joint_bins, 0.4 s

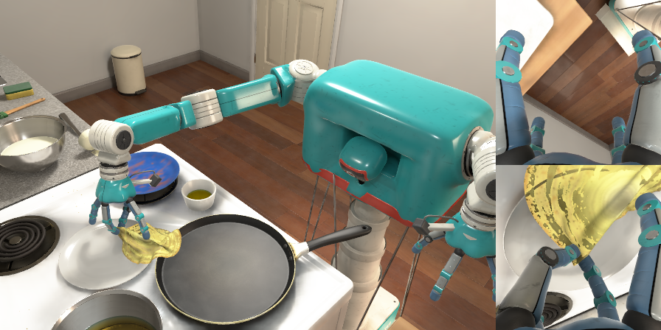R joints 81 34 -41 40 71 -89 -6, 677 -263 57, 21 19 -96, 89 36 27, 0, tips 0 -6 123, 75 0 122, 0 8 124, -75 0 122. L joints 65 85 -31 127 -67 108 -28, 329 332 149, 0 0 -100, 0 -100 0, 126, tips 0 73 123, 73 0 123, 0 -73 123, -73 0 123. Torso joints 401. Camera 936 430 731, -56 -58 -59, -73 69 1

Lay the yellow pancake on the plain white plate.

127 129 128 129 125 130 135 0 128 128 128 128 128 128 128 128 128 128 128 128 128 128 128 128 128 128 128 255 128 128 128 128 128 128 128 128 128 128 128 128 128
